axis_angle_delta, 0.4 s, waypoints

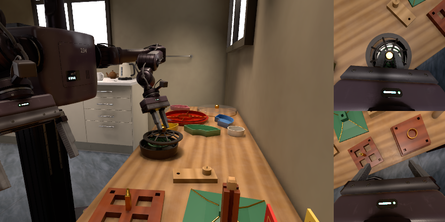R 409 -414 185, 45 -7 -89, -17 -99 0, 110. L 457 70 110, 45 -26 -85, -51 -86 0, 23. Base. Camera 723 -651 363, -32 92 -24, 94 33 0

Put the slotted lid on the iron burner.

right position: 0.0 0.0 0.0; rotation: -0.57 0.28 0.77 0.4
left position: 0.0 0.0 -0.4; gripper: 0.0
base: -0.1 0.1 0.0
